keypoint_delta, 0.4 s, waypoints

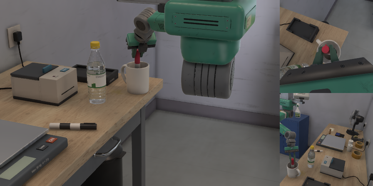R -15 559 1836, -17 77 61, 97 0 26, 21. Camera 723, 0 37 93, 100 1 0

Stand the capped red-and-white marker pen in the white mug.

R501509500518501506478500495
